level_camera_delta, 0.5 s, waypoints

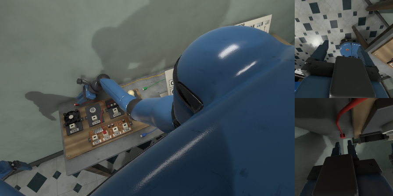R -421 754 463, -78 57 -24, 29 0 -96, 25. L -566 707 43, 0 100 0, 66 0 75, 94. Base. Head -49 58. Camera 798, 0 84 54, 100 0 0

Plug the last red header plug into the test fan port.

R479528495500499500500 L500500500 B500500500
